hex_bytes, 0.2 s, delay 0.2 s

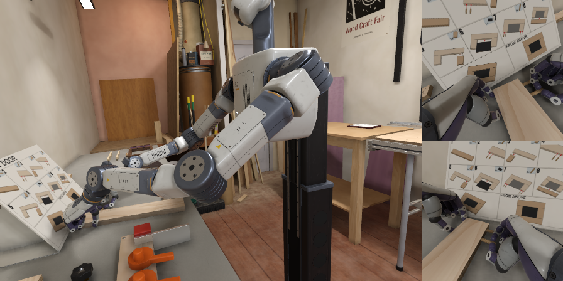R -452 383 760, 5 80 -59, -96 -12 -25, 0, tips 17 35 106, 19 54 108, 7 44 64, -10 43 57, -22 41 52. L -444 371 647, -7 94 33, 98 0 20, 18, tips 14 -23 124, 15 -70 125, 7 -43 74, -10 -40 66, -22 -39 60. Base. Camera 386, -1 18 98, 100 8 0

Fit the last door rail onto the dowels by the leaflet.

7F07FD7F6800800800E817FF7FD7F87FA8387FD8007F98418027FC82F8087ED8217F57FD802800800800CEC800800800800800800800800800800800800800800800800800800
